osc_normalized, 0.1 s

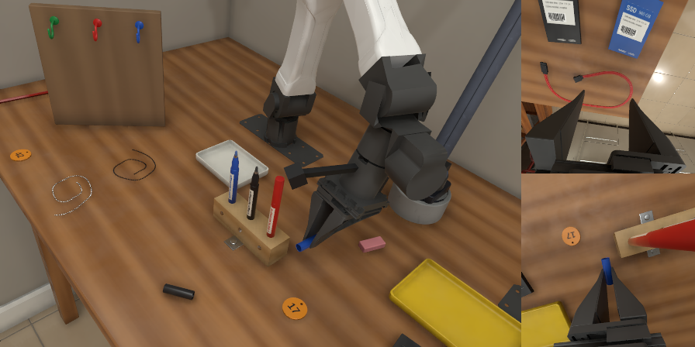R 260 -33 50, 27 -8 -96, -9 -99 6, 12. L 399 292 111, 5 -2 -100, 1 100 -2, 75. Camera 649 214 519, -57 -54 -62, -74 67 10

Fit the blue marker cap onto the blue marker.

[-0.003, -0.008, 0.000, -0.009, 0.002, 0.000, 0.95, 0.000, 0.000, 0.000, 0.000, 0.000, 0.000, -1.00]
